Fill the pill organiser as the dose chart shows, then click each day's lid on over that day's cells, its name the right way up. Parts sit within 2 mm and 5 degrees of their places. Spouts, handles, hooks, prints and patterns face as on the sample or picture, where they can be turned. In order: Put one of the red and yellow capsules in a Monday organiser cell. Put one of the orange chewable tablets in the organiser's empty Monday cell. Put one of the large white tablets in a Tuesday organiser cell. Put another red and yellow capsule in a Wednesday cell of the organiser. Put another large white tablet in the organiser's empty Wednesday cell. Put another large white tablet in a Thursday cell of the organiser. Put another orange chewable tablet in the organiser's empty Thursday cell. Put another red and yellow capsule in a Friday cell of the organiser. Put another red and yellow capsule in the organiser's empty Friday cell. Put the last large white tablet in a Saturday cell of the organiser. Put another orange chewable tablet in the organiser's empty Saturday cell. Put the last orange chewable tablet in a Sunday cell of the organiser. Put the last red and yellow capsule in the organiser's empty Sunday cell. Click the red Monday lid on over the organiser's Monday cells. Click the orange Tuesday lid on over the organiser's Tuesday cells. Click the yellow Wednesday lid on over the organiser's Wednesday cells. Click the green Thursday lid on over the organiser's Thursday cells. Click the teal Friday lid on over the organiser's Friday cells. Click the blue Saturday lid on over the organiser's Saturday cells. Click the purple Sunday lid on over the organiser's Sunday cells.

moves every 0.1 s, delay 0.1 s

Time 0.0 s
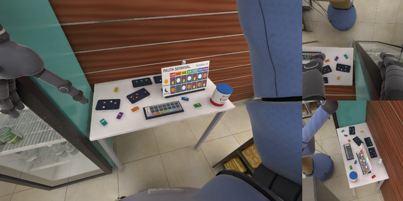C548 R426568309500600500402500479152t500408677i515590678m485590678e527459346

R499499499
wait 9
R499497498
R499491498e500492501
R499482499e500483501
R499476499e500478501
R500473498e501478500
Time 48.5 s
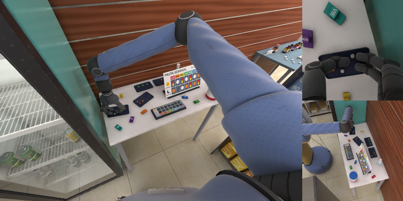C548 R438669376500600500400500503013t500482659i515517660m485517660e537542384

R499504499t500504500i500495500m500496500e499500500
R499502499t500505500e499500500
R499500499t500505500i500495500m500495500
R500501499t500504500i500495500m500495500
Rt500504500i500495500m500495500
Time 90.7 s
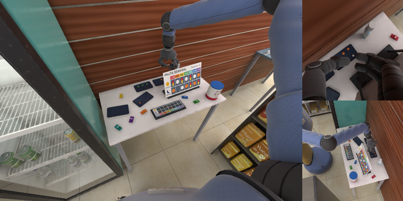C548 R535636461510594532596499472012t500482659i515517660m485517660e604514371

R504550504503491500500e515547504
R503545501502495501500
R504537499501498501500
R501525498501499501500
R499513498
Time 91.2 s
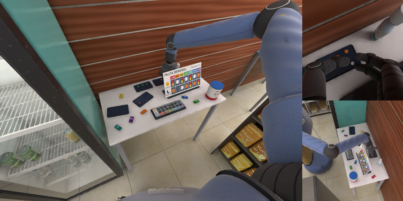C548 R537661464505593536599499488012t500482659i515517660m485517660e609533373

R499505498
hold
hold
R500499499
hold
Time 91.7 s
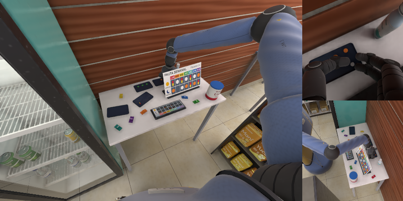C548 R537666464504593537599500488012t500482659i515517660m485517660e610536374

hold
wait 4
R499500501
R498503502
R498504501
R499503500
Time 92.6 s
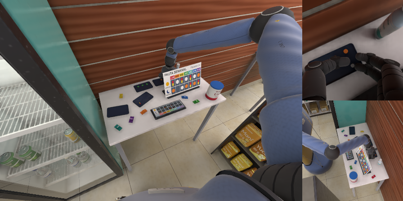C548 R536667465504593537599500488012t500482659i515517660m485517660e609536374

R498500499
R496498499
R495498499
R495498499
R494498500
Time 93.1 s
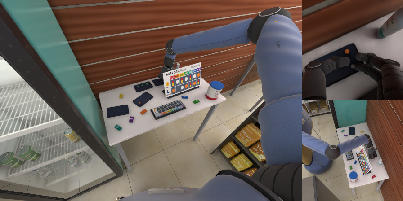C548 R535668465504593537599500488012t500482659i515517660m485517660e608537374

R492498500
R490499500
R490498500
R491498500
R493498499
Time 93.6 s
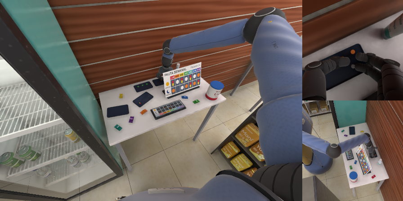C548 R531668466504593537599500488012t500482659i515517660m485517660e605538376

R497496499
R500494499
R501493499
R501493499
R501494499
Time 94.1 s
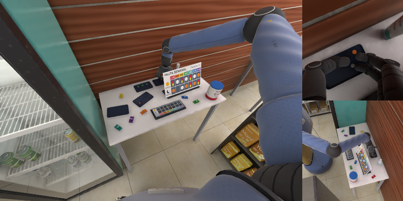C548 R530666466504593537599500488012t500482659i515517660m485517660e604537376

R501495498
hold
hold
hold
R501495498500506500500
R503492496498513500500
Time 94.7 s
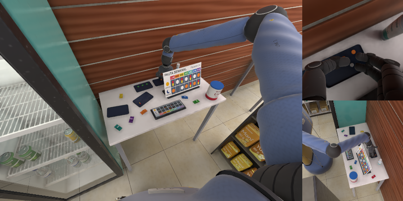C548 R531665466504593537599500488012t500482659i515517660m485517660e605536376

R504491494497523501500
R506493493496532501500
R507495494495537502500e473508510
R505496494494539503500e474511509
R504497494495540504500e476511508
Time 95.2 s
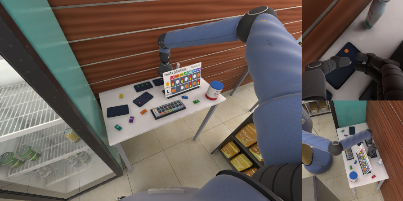C548 R534662463516595526583501444012t500482659i515517660m485517660e597538378

R504499495496540504500e474501507
R502498497497539504500e472492506
R500498497497539505500e476494505
R499499498498539505500e485501503
R498500499499539506500
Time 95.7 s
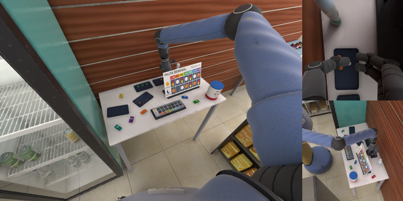C548 R536662461519598505523500403012t500482659i515517660m485517660e586536381

R497501500501539506500e499515502
R496502500502539505500e500510501
R493501501502539505500e503510500
R491502501503538505500e506516500
R491504502503535505500
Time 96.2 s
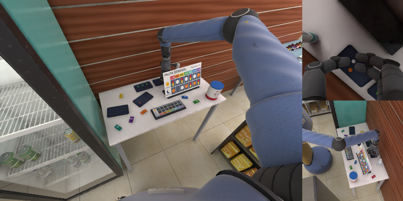C548 R533663461508600496451500413012t500482659i515517660m485517660e587540381

R491505502504531504500
R492505502503525503500
R493504501502517502500
R495502501502509501500
R498502499501504500500
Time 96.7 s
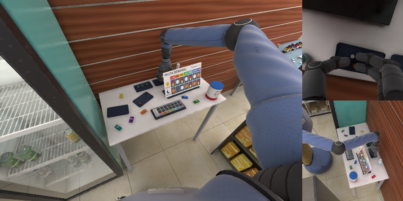C548 R529667463500600499413500450012t500482659i515517660m485517660e591547381

hold
hold
hold
R500498497500497500500
R501498495500495500500
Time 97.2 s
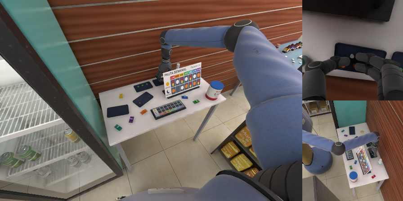C548 R529668463500600500412500453012t500482659i515517660m485517660e592548381

R502499494500494500500
R502499495500495500500
R501500496500497500500
R500502498
R500503499
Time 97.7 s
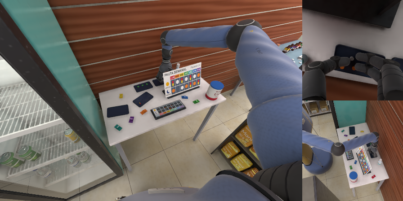C548 R530668461500600500416500446012t500482659i515517660m485517660e594548380

R499503499
R496501496
R493499494
R492498494
R493499496
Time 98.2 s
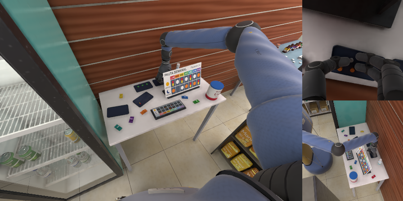C548 R528670460500600500416500445012t500482659i515517660m485517660e593549380

R495499501
R496498505
hold
R499499500t500505500i500496500m500496500
Rt500506500i500495500m500495500
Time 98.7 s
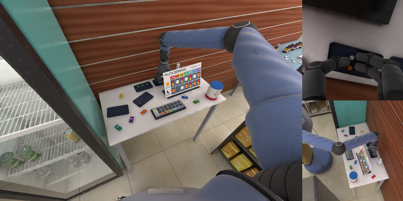C548 R526670461500600499416500446012t500482659i515517660m485517660e591549381

R499500499t500506500i500495500m500495500
R499500499t500504500i500495500m500495500
Rt500499500i500499500m500495500
Rt500500499m500500499
Rt500501498i500498498m500500499
